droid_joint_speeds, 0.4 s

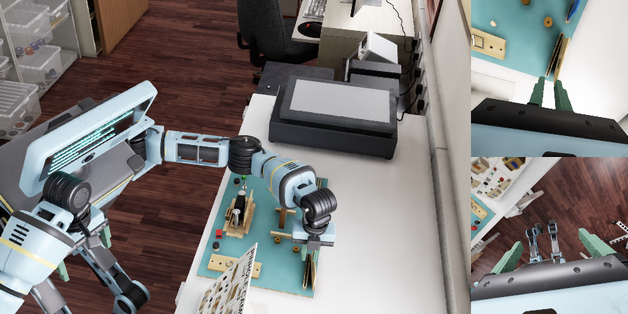R joints 140 31 -59 119 -55 115 -80, 340 -133 333, 0 0 -100, 0 -100 0, 110. L joints 121 36 -76 58 -99 100 -37, 661 346 125, -1 0 -100, 85 53 0, 20. Torso joints 301. Base. Camera 1047 -508 1257, -46 61 -65, 79 62 1

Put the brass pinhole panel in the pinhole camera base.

[0.00, 0.00, 0.00, 0.00, 0.00, 0.00, 0.00, 0.00, 0.01, -0.23, -0.03, -0.44, -0.05, -0.08, -0.18, 0.82, 0.000, 0.000, 0.000, 0.000]
